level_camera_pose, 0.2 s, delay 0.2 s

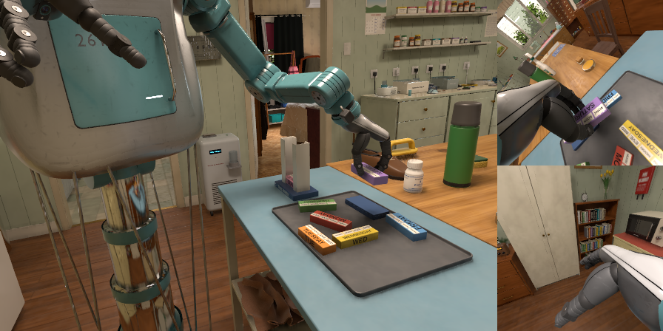R -140 -15 292, 65 71 -26, -38 0 -93, 96, tips 15 -12 123, 21 106 124, 4 106 125. L 272 256 713, -2 100 0, -98 -2 -22, 31, tips 15 -24 124, 21 -70 125, 4 -71 125. Base. Camera 416, -2 30 95, 100 7 0
R465496323565571474462500407096t500500500i500500500m500500500 L568564428498600500402498478031t500500500i500500500m500500500 B500500500

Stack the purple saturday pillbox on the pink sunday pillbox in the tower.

L568555448497600501404497527016t501486497i500510498m500503499
